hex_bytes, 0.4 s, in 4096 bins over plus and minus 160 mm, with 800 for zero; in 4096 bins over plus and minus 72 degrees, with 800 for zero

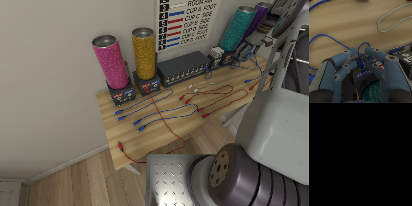R 537 428 641, -15 99 -7, -96 -16 -24, 17, tips 18 -17 146, 18 17 146, -18 16 147, -18 -16 147. Base. Head 0 55. Camera 493, 0 82 58, 100 0 0

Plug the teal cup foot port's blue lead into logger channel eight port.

8FE89D7728217DCCB8D1F8007F380280080080080080E8028007F3802800800800800800
